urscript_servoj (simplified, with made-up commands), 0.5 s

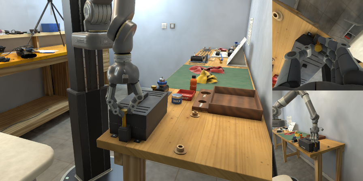R joints 7 45 -22 112 25 34 67, 508 -209 132, 0 0 -100, -63 -78 -1, 19, tips 0 -21 176, 30 10 175, 0 22 179, -30 11 175. Torso joints 984. Base. Camera 1079 -690 440, -69 66 -30, 69 72 0
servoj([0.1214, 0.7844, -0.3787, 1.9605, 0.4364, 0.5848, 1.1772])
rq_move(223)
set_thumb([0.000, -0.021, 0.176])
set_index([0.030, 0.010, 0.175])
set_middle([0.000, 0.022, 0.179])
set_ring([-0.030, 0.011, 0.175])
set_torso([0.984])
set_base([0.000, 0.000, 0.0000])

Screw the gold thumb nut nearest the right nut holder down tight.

servoj([-0.0488, 0.8474, -0.5867, 1.9636, 0.6625, 0.6878, 1.8291])
rq_move(247)
set_thumb([0.000, -0.013, 0.173])
set_index([0.030, 0.012, 0.177])
set_middle([0.000, 0.011, 0.176])
set_ring([-0.030, 0.013, 0.176])
set_base([0.000, 0.000, -0.0003])
